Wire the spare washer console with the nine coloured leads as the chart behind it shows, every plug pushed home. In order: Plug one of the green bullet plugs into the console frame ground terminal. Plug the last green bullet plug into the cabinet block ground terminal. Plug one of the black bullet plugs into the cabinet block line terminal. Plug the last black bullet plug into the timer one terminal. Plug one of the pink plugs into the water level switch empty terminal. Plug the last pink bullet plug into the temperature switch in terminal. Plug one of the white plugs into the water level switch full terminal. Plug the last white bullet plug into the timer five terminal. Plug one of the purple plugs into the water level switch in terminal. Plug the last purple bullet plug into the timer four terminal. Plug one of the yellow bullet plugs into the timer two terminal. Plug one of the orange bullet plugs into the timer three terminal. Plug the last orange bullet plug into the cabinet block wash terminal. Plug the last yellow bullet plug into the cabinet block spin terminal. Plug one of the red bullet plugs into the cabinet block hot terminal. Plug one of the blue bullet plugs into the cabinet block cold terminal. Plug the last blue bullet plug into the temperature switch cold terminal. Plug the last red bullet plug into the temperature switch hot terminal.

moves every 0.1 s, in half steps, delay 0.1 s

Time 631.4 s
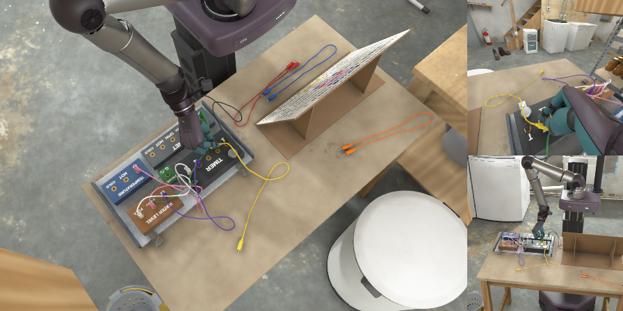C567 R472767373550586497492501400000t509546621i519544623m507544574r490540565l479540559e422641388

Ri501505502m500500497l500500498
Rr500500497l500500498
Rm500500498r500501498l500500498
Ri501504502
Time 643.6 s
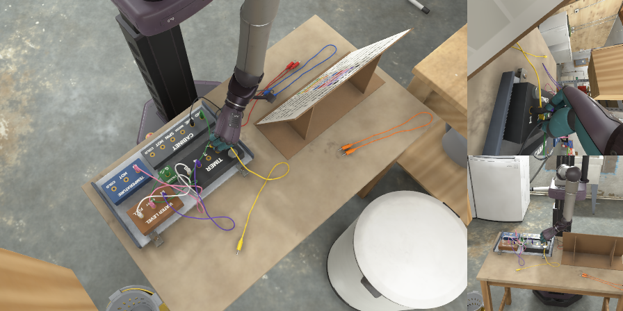C567 R472772376440580490510495401001t515534625i516556626m507544570r490540561l479540555e505643408

hold
Rm500500497r500501497l500500498
R497492500
R497478500m500500497r500501498l500501498
R498460499504500498500
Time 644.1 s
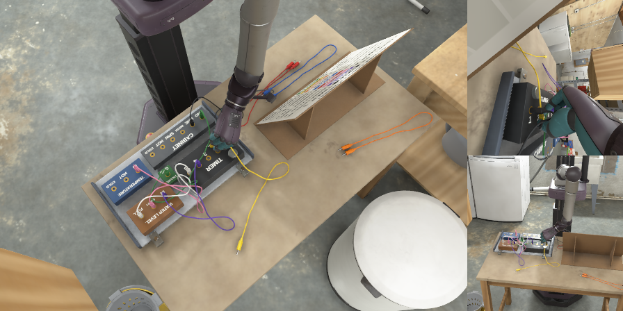C567 R472771376440580490510495401001t514534625i516556626m507544566r490541558l479541553e505642408

R498444499509498494500
R497436498519496491500m500501498r499501499l500500499
R495438497529492486500
R493444495534488483500
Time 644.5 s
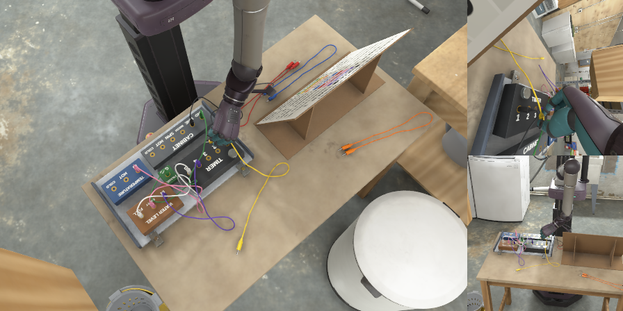C567 R473763376443582494511501401001t514534625i516556626m507545563r490541557l478542551e500632408

R493448495538482481500r500502499
R494452498537480479500
R494456498535476478500
R497460498533474477500
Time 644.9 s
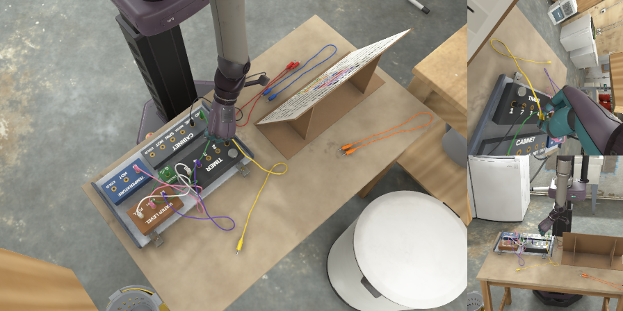C567 R472754376452588508522520405002t514534625i516556626m507545563r490543556l478542551e486616407

R495460497532472476500
R496462495529470476500
R496464495527470475500
R496466495526470474500
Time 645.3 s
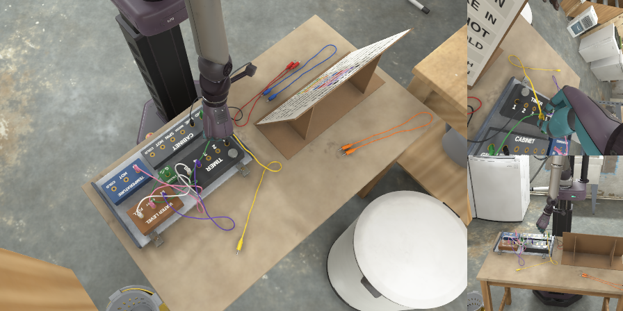C567 R472748375462591517541533415002t514534625i516556626m507545563r490543556l478542551e473606408

R499468492524470473500
R499474487522470472500
R500484483522470469500
R499496484520472468500
